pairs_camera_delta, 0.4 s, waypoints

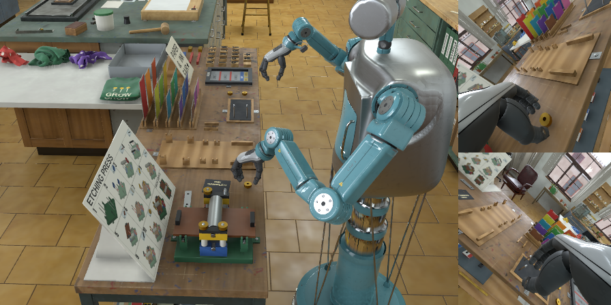R 176 -302 1873, 0 85 53, -100 -2 3, 27, tips 14 26 124, 21 68 125, 4 68 125. L 64 90 1586, 0 85 53, 90 23 -36, 38, tips 15 -20 125, 24 -73 126, 7 -73 125. Base. Camera 949, 0 -85 -53

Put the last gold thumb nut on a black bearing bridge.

R: grip=+1 thumb thumb_x=+0 thumb_y=+0 thumb_z=+0 index index_x=+0 index_y=+0 index_z=+0 middle middle_x=+0 middle_y=+0 middle_z=+0 | L: position x=+2 y=+17 z=+14 rotation rx=+0.0 ry=+0.0 rz=+0.0 grip=-24 thumb thumb_x=+1 thumb_y=-18 thumb_z=-3 index index_x=+0 index_y=+12 index_z=-2 middle middle_x=+0 middle_y=+10 middle_z=-2 | base forward=+0 left=+0 turn_left=+0.0
